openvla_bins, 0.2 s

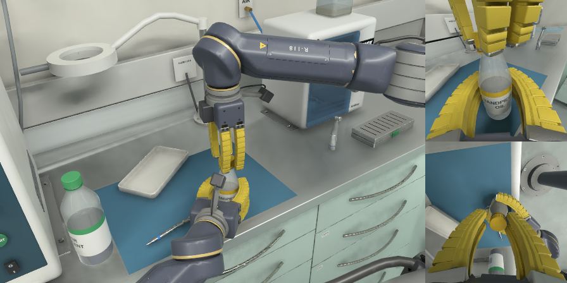R 31 41 775, 6 85 53, 29 49 -82, 39. L 41 99 831, 28 -42 86, 96 10 -27, 35. Camera 581, -7 -84 -53

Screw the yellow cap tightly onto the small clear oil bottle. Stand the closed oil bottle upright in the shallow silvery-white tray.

128 127 128 128 128 128 127 128 128 128 128 128 128 58
